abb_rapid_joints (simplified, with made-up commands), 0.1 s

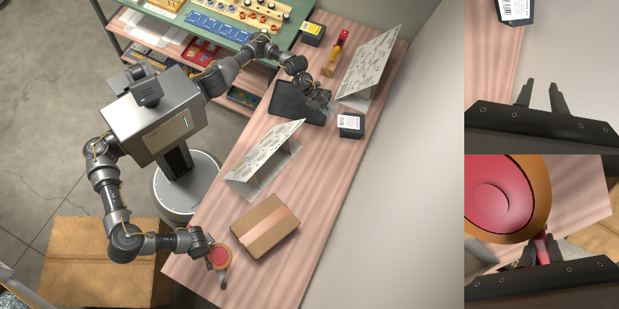R joints 103 16 -124 90 -59 22 -19, 525 -151 925, -17 6 -98, 4 -100 -7, 22. L joints 131 118 -118 119 -45 -27 11, 429 663 1060, 83 27 -49, 42 30 86, 32. Torso joints 764. Base. Camera 753 -124 2342, -32 22 -92, 60 80 -2
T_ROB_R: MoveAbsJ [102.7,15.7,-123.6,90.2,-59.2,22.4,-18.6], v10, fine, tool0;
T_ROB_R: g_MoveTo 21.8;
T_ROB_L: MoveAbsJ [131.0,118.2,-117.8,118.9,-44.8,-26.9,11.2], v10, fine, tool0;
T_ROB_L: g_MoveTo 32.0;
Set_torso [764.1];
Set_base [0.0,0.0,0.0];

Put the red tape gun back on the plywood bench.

T_ROB_R: MoveAbsJ [100.9,13.5,-127.2,88.8,-58.2,20.9,-28.3], v150, fine, tool0;
T_ROB_R: g_MoveTo 0.0;
T_ROB_L: MoveAbsJ [137.2,126.1,-131.9,113.7,-23.4,-34.8,-8.9], v600, fine, tool0;
